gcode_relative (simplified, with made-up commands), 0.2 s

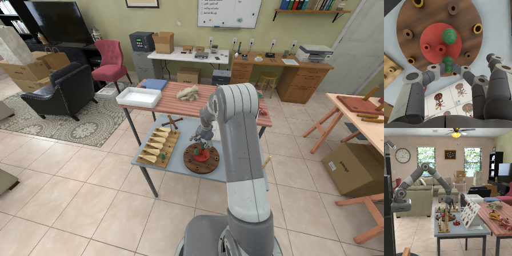R 630 90 107, 4 2 -100, 70 72 5, 11, tips 0 -17 174, 30 96 176, 0 17 176, -30 94 176. Base. Head 1 44. Camera 22 158 862, 71 1 -70, 2 -100 0

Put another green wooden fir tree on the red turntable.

G91 G1 X0.0 Y0.0 Z0.0 A0.0 B0.0 C0.0 S0.0
M100 (thumb) 0.0 -17.5 8.3
M100 (middle) 0.0 25.0 14.4
